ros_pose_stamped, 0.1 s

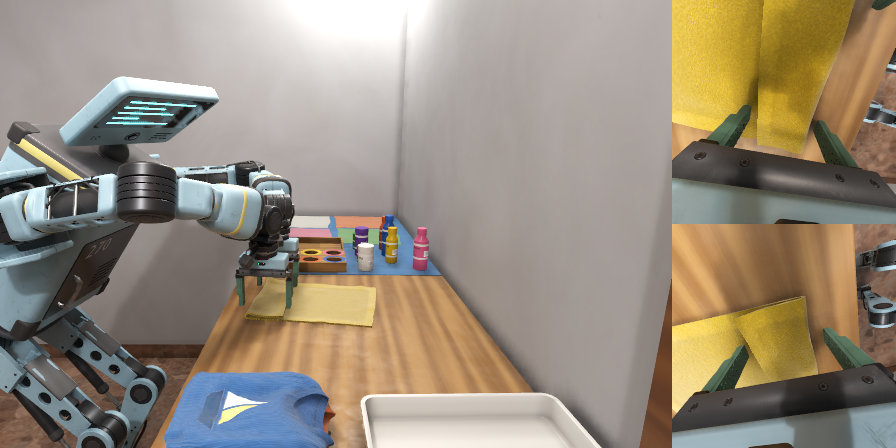R 539 -74 27, 0 5 -100, -100 2 0, 105. L 540 71 26, 0 -5 -100, -100 1 0, 88. Base. Camera 775 -1093 455, -6 97 -22, 100 7 2
right_pose: {position: {x: 0.5388, y: -0.0737, z: 0.0268}, orientation: {x: -0.699, y: 0.714, z: 0.018, w: 0.018}}
right_gripper: {position: 0.1052}
left_pose: {position: {x: 0.5401, y: 0.0711, z: 0.0259}, orientation: {x: 0.704, y: -0.710, z: 0.017, w: 0.015}}
left_gripper: {position: 0.0884}
base: {forward: 0.0000, left: 0.0000, turn_left: 0.000}

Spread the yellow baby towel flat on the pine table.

right_pose: {position: {x: 0.5397, y: -0.0735, z: 0.0208}, orientation: {x: -0.700, y: 0.714, z: 0.018, w: 0.019}}
left_pose: {position: {x: 0.5410, y: 0.0713, z: 0.0189}, orientation: {x: 0.704, y: -0.710, z: 0.018, w: 0.015}}
